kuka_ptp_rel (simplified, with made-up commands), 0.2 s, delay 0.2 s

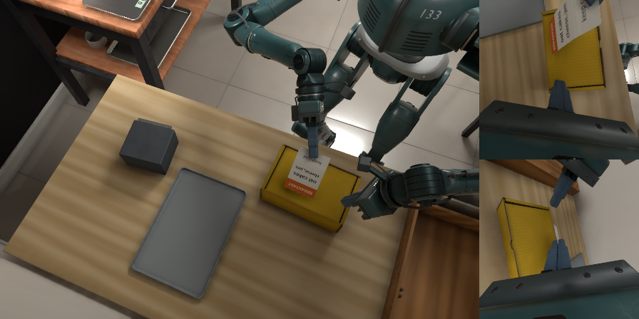R joints 66 25 -59 113 -135 67 141, 516 40 175, 61 59 -53, 56 15 81, 0. L joints 82 45 -69 89 95 -80 -54, 548 168 137, 20 -43 -88, -97 6 -25, 0. Torso joints 349. Base. Camera 917 177 1014, -30 -28 -91, -65 76 -2

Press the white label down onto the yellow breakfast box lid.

R: PTP_REL {A1 0.10, A2 -0.27, A3 -0.06, A4 -0.22, A5 -0.08, A6 0.06, A7 0.04}
R: GRIP(1.0)
